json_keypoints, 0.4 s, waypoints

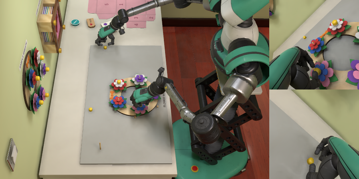R 634 -349 31, 1 2 -100, 99 13 1, 15, tips 17 26 106, 17 68 108, 6 43 74, -10 40 66, -22 39 60. L 443 108 69, 0 0 -100, -99 12 0, 3, tips 18 -34 107, 18 -60 108, 6 -43 74, -10 -40 66, -21 -39 60. Base. Camera 521 1194 1491, -3 -64 -77, -100 1 2
{"right": {"points": [632.6, -350.8, 150.5, 616.1, -351.1, 30.4, 650.9, -346.5, 30.7], "thumb": [17.4, 25.7, 105.9], "index": [17.2, 68.2, 107.6], "middle": [6.5, 43.4, 73.8], "ring": [-10.1, 39.8, 66.5], "little": [-21.7, 39.2, 60.1]}, "left": {"points": [443.0, 108.4, 189.2, 431.9, 109.8, 69.2, 454.5, 107.1, 69.2], "thumb": [17.8, -33.8, 106.6], "index": [18.0, -59.7, 108.3], "middle": [6.1, -43.3, 73.7], "ring": [-9.5, -40.3, 65.7], "little": [-21.0, -39.2, 59.6]}, "base": [0.0, 0.0, 0.000]}

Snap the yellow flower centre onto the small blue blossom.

{"right": {"points": [632.8, -350.7, 150.4, 616.2, -351.1, 30.3, 651.3, -346.5, 30.6], "thumb": [17.3, 25.5, 105.9], "index": [17.4, 68.0, 107.7], "middle": [6.5, 43.5, 73.5], "little": [-21.5, 39.2, 60.2]}, "left": {"points": [442.8, 108.1, 184.6, 433.1, 109.3, 64.6, 453.0, 106.9, 64.6], "thumb": [17.7, -37.3, 106.6], "index": [19.4, -51.0, 108.0], "middle": [6.0, -43.4, 73.3], "little": [-21.3, -39.6, 59.1]}, "base": [0.0, -0.1, 0.000]}
